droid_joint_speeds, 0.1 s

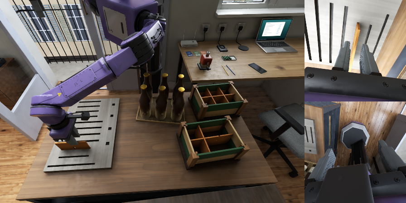R joints 156 53 56 108 -5 -125 111, 401 -240 413, 0 0 -100, -35 -94 0, 94. L joints 104 36 53 62 -40 -85 0, 628 320 113, -1 0 -100, 67 74 -1, 24. Torso joints 835. Base. Camera 611 753 669, -48 -46 -75, -70 72 0

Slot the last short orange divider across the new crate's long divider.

[0.01, 0.00, 0.00, 0.01, 0.01, 0.00, 0.01, 0.00, -0.07, 0.00, -0.01, -0.02, -0.04, 0.09, -0.05, 0.75, 0.000, 0.000, 0.000, 0.00]
